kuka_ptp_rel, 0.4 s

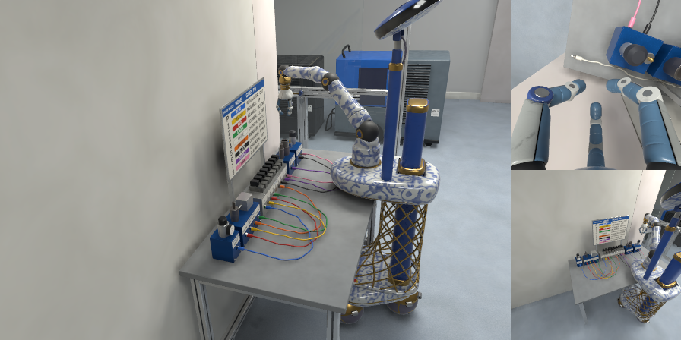R joints 37 47 19 48 -14 87 -100, 574 -289 1100, -1 0 -100, 22 98 0, 34, tips 0 -24 146, 22 12 147, -22 13 146. Torso joints 570. Base. Camera -177 1983 1928, 36 -82 -45, -93 -36 -7

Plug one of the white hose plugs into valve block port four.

PTP_REL {A1 -0.13, A2 0.65, A3 -0.76, A4 0.34, A5 0.42, A6 -1.06, A7 3.17}
